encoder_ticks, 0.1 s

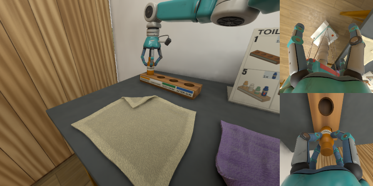R joints 79 40 -56 45 79 -95 -46, 625 -316 99, 0 2 -100, 43 90 2, 33, tips 0 -23 122, 23 0 123, 0 23 123, -22 0 122. L joints 103 77 -80 142 -69 81 85, 286 225 186, -1 0 -100, 100 1 -1, 126, tips 0 73 123, 73 0 123, 0 -73 123, -73 0 123. Torso joints 385. Base. Head -25 28. Camera 160 -38 205, 80 -37 -46, -42 -91 0
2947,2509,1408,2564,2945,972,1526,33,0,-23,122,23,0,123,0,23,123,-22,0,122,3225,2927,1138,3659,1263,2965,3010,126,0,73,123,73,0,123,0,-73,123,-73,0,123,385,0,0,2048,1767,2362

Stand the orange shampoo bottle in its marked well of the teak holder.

2946,2508,1407,2562,2945,972,1525,17,0,-18,120,17,-2,120,-1,17,120,-15,-2,120,3225,2927,1138,3658,1264,2965,3010,126,0,73,123,73,0,123,0,-73,123,-73,0,123,385,0,0,2048,1767,2362
